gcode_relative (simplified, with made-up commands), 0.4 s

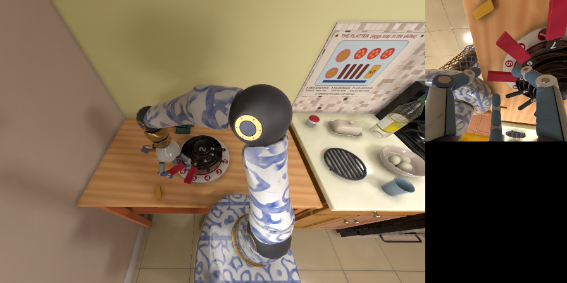R 296 299 172, -14 -15 -98, 82 -57 -3, 64, tips 0 -40 147, 35 20 147, -35 20 147. Base. Head 0 52. Camera 16 151 707, 62 0 -78, 0 -100 0

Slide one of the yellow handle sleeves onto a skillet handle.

G91 G1 X-18.7 Y65.3 Z-11.0 A2.1 B-4.3 C-12.6 S64.2
